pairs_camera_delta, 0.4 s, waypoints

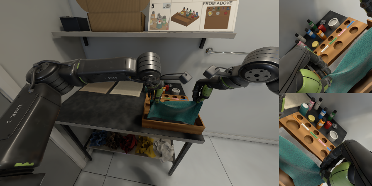R 260 34 417, -5 82 57, -6 -58 82, 0, tips 15 45 121, 19 59 125, 4 58 125, -13 53 122, -28 55 109. L 85 37 445, 4 83 56, -36 54 -76, 2, tips 16 -43 122, 21 -61 125, 4 -60 125, -13 -55 122, -28 -57 109. Base. Head 8 35. Camera 445, 0 -81 -58

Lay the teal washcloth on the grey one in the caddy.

R: position x=-1 y=+46 z=+31 rotation rx=+0.0 ry=+0.1 rz=-0.1 thumb thumb_x=+3 thumb_y=+21 thumb_z=-10 index index_x=+1 index_y=-16 index_z=-6 middle middle_x=+1 middle_y=-8 middle_z=-3 ring ring_x=+0 ring_y=+0 ring_z=+0 little little_x=+0 little_y=+0 little_z=+0 | L: position x=-1 y=+42 z=+28 rotation rx=+0.0 ry=-0.4 rz=-0.2 grip=-2 thumb thumb_x=+3 thumb_y=-22 thumb_z=-11 index index_x=-1 index_y=+18 index_z=-7 middle middle_x=+0 middle_y=+8 middle_z=-3 ring ring_x=+0 ring_y=+0 ring_z=+0 little little_x=+0 little_y=+0 little_z=+0 | base forward=+0 left=+0 turn_left=+0.0 | head pan=-0.1 tilt=+0.1
